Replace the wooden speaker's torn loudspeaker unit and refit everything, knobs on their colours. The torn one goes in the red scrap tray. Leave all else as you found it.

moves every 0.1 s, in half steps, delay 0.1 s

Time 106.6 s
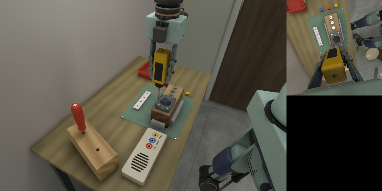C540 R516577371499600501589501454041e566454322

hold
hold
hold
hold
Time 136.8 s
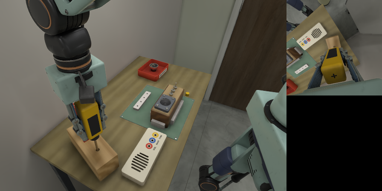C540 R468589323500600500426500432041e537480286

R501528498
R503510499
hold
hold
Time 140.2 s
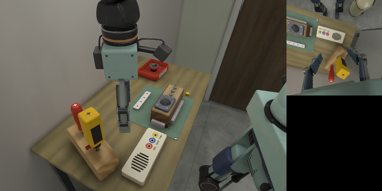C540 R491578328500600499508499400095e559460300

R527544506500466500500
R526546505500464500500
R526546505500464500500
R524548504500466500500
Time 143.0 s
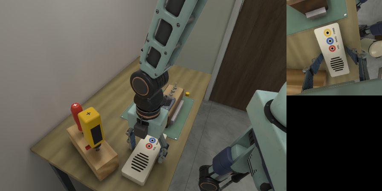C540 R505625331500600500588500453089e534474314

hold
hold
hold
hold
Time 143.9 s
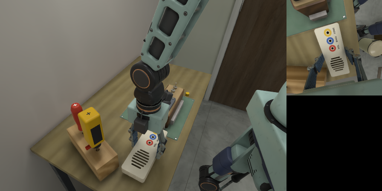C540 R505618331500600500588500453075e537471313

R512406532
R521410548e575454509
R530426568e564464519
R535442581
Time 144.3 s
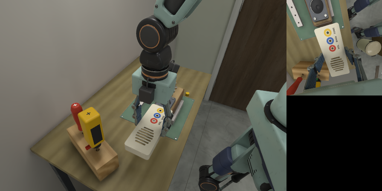C540 R508599339499600499588500453075e554460313

R539462593
R542480600
R543494598
R544500601
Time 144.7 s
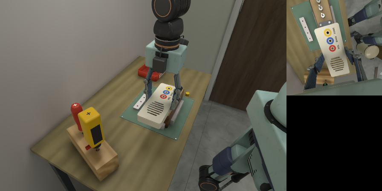C540 R517591359500600499588500453075e562456321

R542508600
R541518594e472514539
R534534573
R521544548502502501500
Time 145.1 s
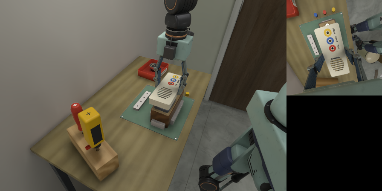C540 R526594380500600499588500453075e558458330

R511548524
R503542507
R499522497
R499506497
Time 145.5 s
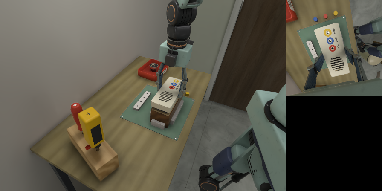C540 R528604385500600500588500452075e551463338

hold
hold
R502500501
R502502501
R502506501
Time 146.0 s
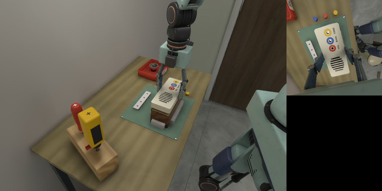C540 R528604384500600500588500452075e551463338

R500510500
R500508500
hold
hold
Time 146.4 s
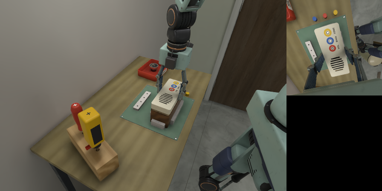C540 R529606385500600500588500452075e550464339

R500508500
R500518500
R500520500
R500518500
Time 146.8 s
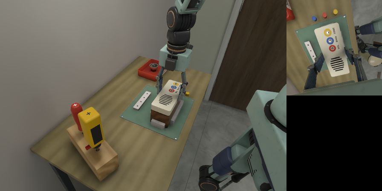C540 R529607385500600500588500452075e549465340

R500518500
hold
hold
R500522500
R501526498
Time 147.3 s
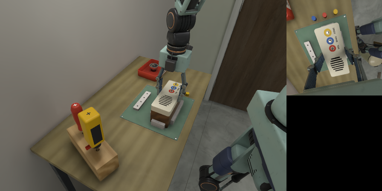C540 R529608385500600500588500452075e549465341

hold
hold
R500522500
hold
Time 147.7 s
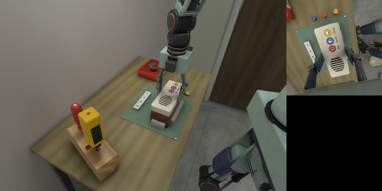C540 R529608385499600500588501452075e549465341

R500520500
R500514500
R500506500
R500500500
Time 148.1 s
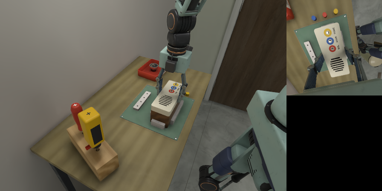C540 R529608385499600500588501452075e549465341

R500494500
hold
hold
R500496500
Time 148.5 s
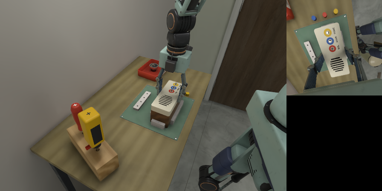C540 R529608385499600500588500452075e549465341

R500500500500500500516
hold
hold
R500502500
hold
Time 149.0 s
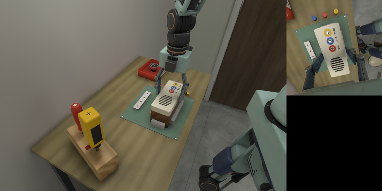C540 R529608385499600500588501452091e549465341

hold
hold
R500484500e502494482
R500466500e513486473
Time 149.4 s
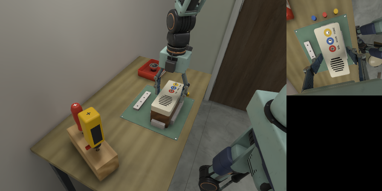C540 R529608385500600500588500452091e549465341

R501448503e528478473
R505438511501500498460e537474477
R515440529501500498460e535478490
R527450549498500499460e529488507
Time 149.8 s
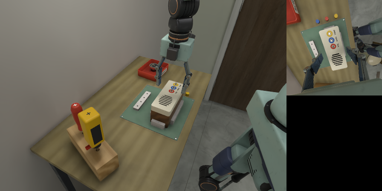C540 R530595387500600501588501453083e556459335

R537476570498500499460e509502530
R542504581500500500464e491516547
R541528582e477526559
R539542579
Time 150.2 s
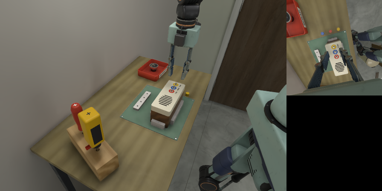C540 R538593402500600500588500452035e557460341

R535558566
R528572552
R519582537
R513584523
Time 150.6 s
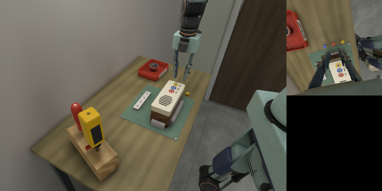C540 R545607415500600500588500452034e552469356

R507568512e483540544
R502548504e487530527
R498524499
R501506498500500500500
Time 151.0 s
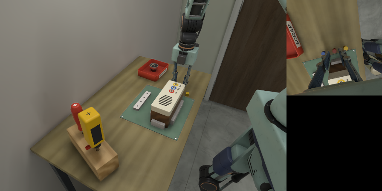C540 R546620418500600500588500453034e548479367

hold
R500500500
hold
R498512499
R498522499
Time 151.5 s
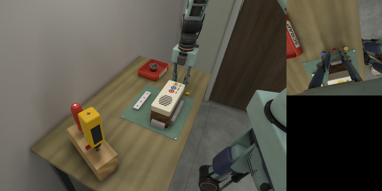C540 R546620418500600500588500453034e548479367

R500526500e508510520
R500522500e513508520
R501512498e507504512
R500504500e502500504
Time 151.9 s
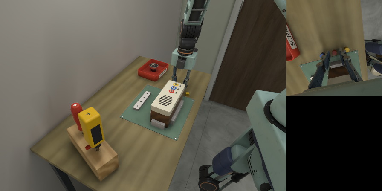C540 R546625417500600500588500453034e549481371

Re502500501
R500500500500500500466
hold
hold
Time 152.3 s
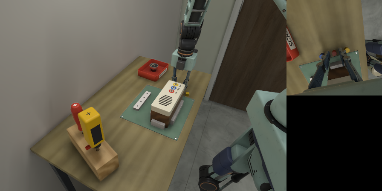C540 R546626417500600500588500452033e549481372

hold
hold
hold
hold
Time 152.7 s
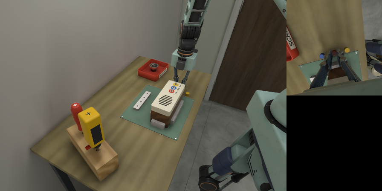C540 R546626417500600500588500452017e549481371

hold
R500480500
R498454499
R497426493
R493410486e515446438
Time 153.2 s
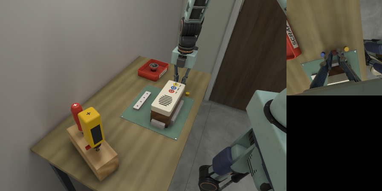C540 R546619417500600500588500452017e551475366

R488404475e516446429
R481408463e521448425
R472416448e526452421
R465430436e528458425
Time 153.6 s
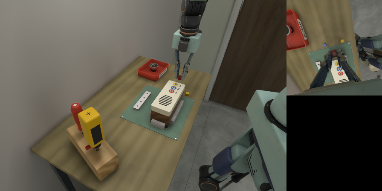C540 R542598411500600501588501452017e557464349

R462446427e529464431
R461466424
R466502435
R474536449
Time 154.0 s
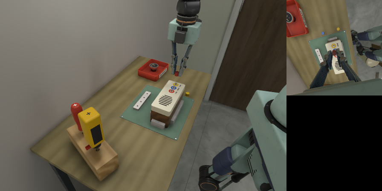C540 R534588395500600500588500452017e561458337

R484550473
R494544491
R501526498
hold
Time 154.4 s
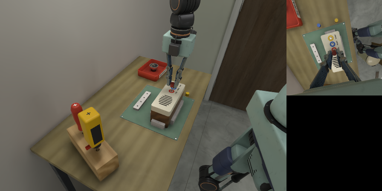C540 R531598390500600499588499452017e556461340

R500500500
hold
hold
R499504502
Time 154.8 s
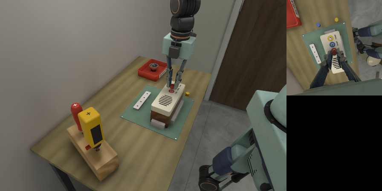C540 R531598390500600500588500452017e556461340

R499508502
R499512502
R500512500
hold
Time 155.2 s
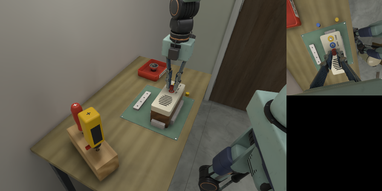C540 R531600390500600500588500452017e555462341

hold
hold
R501506496
hold
R499508497500500500500
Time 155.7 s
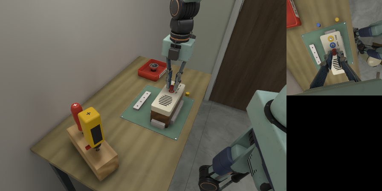C540 R531600390500600500588500452017e555462341

hold
hold
R501506498
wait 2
R499504497
hold
R501506496
hold
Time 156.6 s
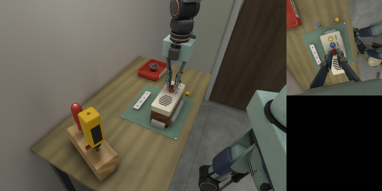C540 R531600390500600500588500452017e555462340

R499508497
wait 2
R501506498
hold
R499504497
hold
R499502497
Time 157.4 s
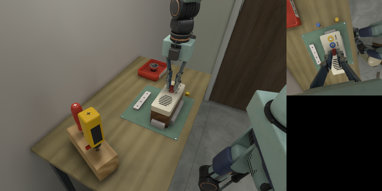C540 R531600390500600500588500452017e555462341

R501500498
R501502498
R500502500
R500502500
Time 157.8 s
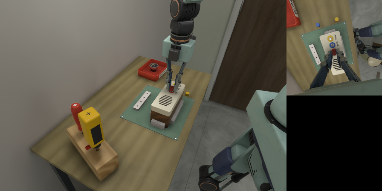C540 R531601389500600500588500452017e555462341

hold
hold
R500506500
R500512500
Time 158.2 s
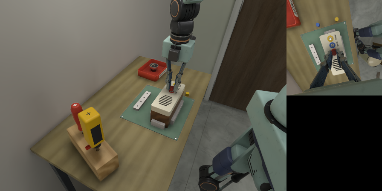C540 R531601389500600500588500452017e555462341

R500516500
R501518498
hold
hold
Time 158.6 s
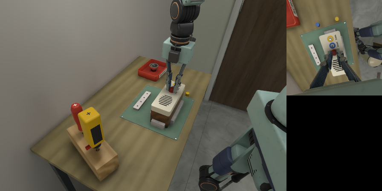C540 R531602390499600500588501452017e554462342

R501520498
R501522498
hold
hold
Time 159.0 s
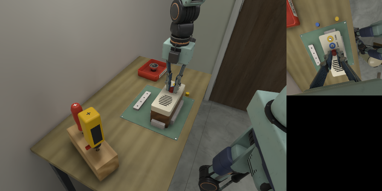C540 R531603390499600500588501452018e554463342

hold
R500512500
R500506500
R500500500
R500496500
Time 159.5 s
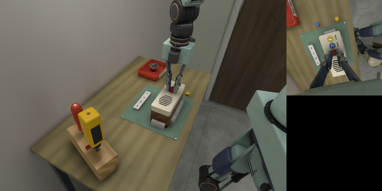C540 R531603390500600500588500452017e554463342

R500494500
hold
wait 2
R500498500
R500502500500500500516
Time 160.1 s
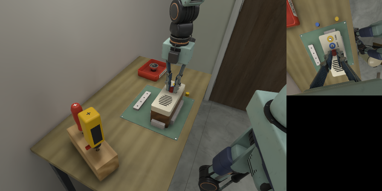C540 R531603389500600500588500452017e554463342

hold
hold
hold
hold
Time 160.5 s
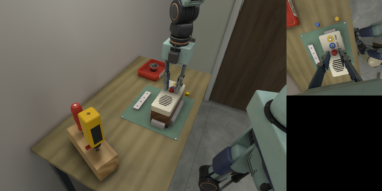C540 R531603390500600500588500452033e554463342

hold
R500482500e504494486
R500462507
R504458534
R509466566
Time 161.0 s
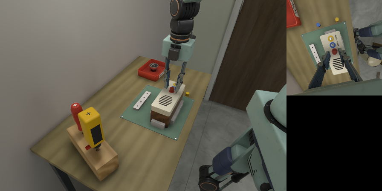C540 R531599390500600500588500453033e555461340

R511488591
R512510601
R511538596
R509560585e463556574
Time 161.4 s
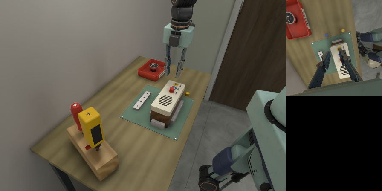C540 R533595408500600500588500452033e554465349

R507584562e463562571
R505594539e473560563
R502580518e482548546
R501558506e487534530
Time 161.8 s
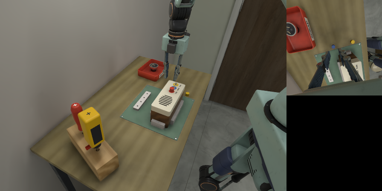C540 R535612422500600499588499453033e547478364

R500528500502500501500e496514514
R500510500e499504504
hold
hold
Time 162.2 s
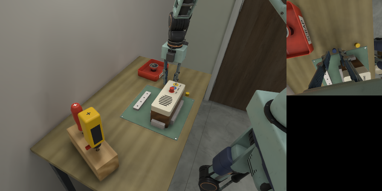C540 R535620423500600500588500452033e545482369

R498510499
R498522499
R500526500
R502522501
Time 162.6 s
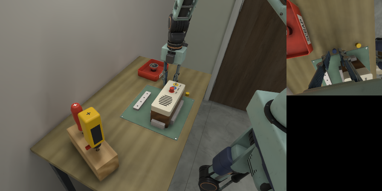C540 R535622423500600500588500453033e544484370

R503512499
R501504498
hold
R498500499500500500467
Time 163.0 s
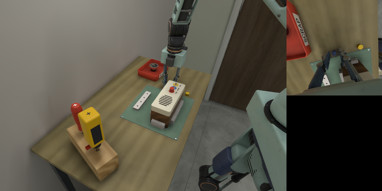C540 R535625423500600500588500452033e544485371

hold
hold
hold
hold
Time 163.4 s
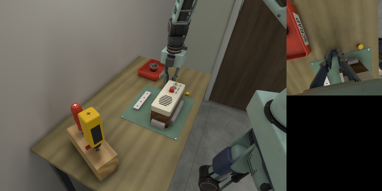C540 R535625423500600500588500452018e544485371

hold
hold
hold
R500480500
R500456500
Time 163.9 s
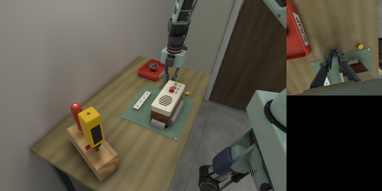C540 R535625423500600500588500452017e544485371

R499432497
R501416496e515452455
R500408486e518450447
R499408476e526448443
